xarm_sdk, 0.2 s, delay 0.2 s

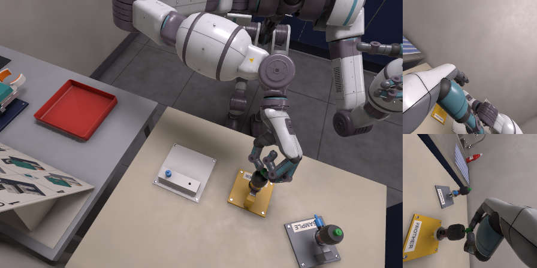R 845 -103 165, 50 -39 -77, 74 66 14, 2, tips 24 41 133, 27 71 135, 9 56 78. L 629 113 362, 8 -100 -5, -99 -8 -6, 119, tips 21 13 152, 30 -130 154, 6 -130 154. Camera 1098 -239 744, -52 -5 -85, -12 99 2
right.set_servo_cartesian([845.2, -103.3, 164.6, 169.7, 38.5, 125.6])
right.set_gripper_position(12)
right.move_thumb(24.1, 41.2, 132.5)
right.move_index(27.1, 70.7, 135.1)
right.move_middle(8.7, 55.8, 78.4)
left.set_servo_cartesian([629.0, 112.8, 361.9, -129.3, -85.2, -136.1])
left.set_gripper_position(850)
left.move_thumb(21.4, 13.5, 151.9)
left.move_index(29.9, -129.6, 153.6)
left.move_middle(5.8, -130.1, 154.5)

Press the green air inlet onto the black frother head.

right.set_servo_cartesian([845.9, -103.5, 163.0, 169.2, 38.2, 125.3])
right.set_gripper_position(0)
right.move_thumb(25.2, 47.4, 130.3)
right.move_index(27.9, 65.3, 132.1)
right.move_middle(8.7, 55.8, 78.3)
left.set_servo_cartesian([629.1, 112.8, 361.9, -129.4, -85.2, -136.1])
